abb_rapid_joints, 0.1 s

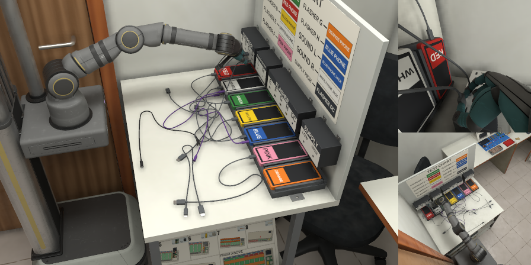R joints -11 62 -30 45 -97 -57 45, 730 94 923, 66 0 -75, 5 100 5, 5, tips 14 27 90, 16 51 92, 6 38 52. Torso joints 487. Base. Camera 253 -1234 1760, 16 74 -65, 97 -22 -1
MoveAbsJ [-10.7,62.0,-30.0,45.4,-96.8,-56.7,44.9], vmax, fine, tool0;
g_MoveTo 5.0;
Set_thumb [14.4,26.5,90.2];
Set_index [16.1,50.6,91.7];
Set_middle [5.6,37.7,52.5];
Set_torso [486.9];
Set_base [0.0,0.0,0.0];

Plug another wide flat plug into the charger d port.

MoveAbsJ [-10.5,63.1,-30.5,43.2,-97.4,-56.7,47.7], vmax, fine, tool0;
g_MoveTo 0.0;
Set_thumb [16.5,42.1,82.0];
Set_index [18.9,35.1,81.3];
Set_middle [5.6,37.2,52.8];
